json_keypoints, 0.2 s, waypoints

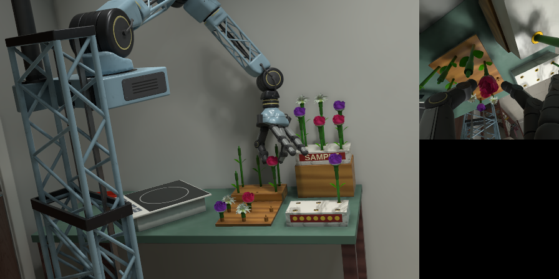R 645 -32 166, -25 -14 -96, -1 -99 15, 51, tips 0 -38 176, 30 124 158, 0 36 179, -30 123 158. Camera -715 -1321 666, 63 75 -21, 74 -66 -13
{"arm": {"points": [675.0, -14.5, 280.8, 645.0, 3.4, 160.6, 644.2, -67.0, 171.4], "thumb": [0.0, -38.2, 176.1], "index": [30.3, 124.1, 157.6], "middle": [0.0, 36.3, 178.7], "ring": [-30.3, 123.4, 158.3]}}

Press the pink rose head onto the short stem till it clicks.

{"arm": {"points": [674.6, -15.8, 295.5, 644.5, -2.3, 176.0, 643.8, -63.8, 185.4], "thumb": [0.0, -32.2, 176.1], "index": [30.3, 124.5, 157.3], "middle": [0.0, 29.8, 178.7], "ring": [-30.3, 124.5, 157.0]}}
